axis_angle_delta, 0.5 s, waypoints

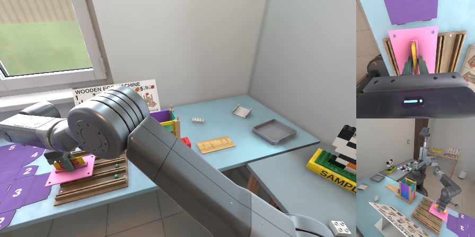R 543 527 833, -1 0 -100, 100 -1 -1, 15. Base. Camera 21 242 1303, 81 -22 -54, -29 -96 -3

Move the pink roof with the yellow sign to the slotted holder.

position: 0.0 1.3 -2.7; rotation: 0.93 -0.36 -0.05 0.3; gripper: 3.2
base: 0.0 -0.1 0.0
